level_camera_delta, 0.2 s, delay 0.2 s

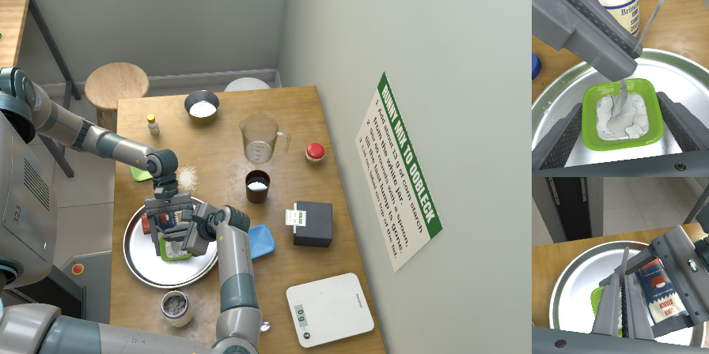R -205 1109 443, -68 72 16, 23 0 97, 5. L -196 1207 443, 15 69 -71, -98 0 -20, 95. Base. Camera 1237, 5 87 50, 100 -6 0

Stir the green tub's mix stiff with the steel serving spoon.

R492500519500500500495 L500501500500500500496 B500500500
